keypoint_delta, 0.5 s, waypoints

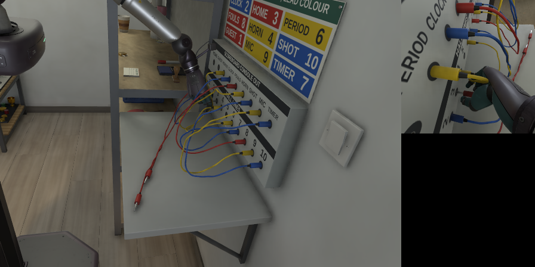R 98 454 1037, 51 75 41, 13 41 -90, 14, tips 15 27 125, 15 67 126, 6 44 74, -10 40 66, -22 40 59. Base. Camera 607, 7 51 86, 99 -13 0

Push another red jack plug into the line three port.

R496500501496506497499500504t500501500i500500500m500500499r500500500l500500500
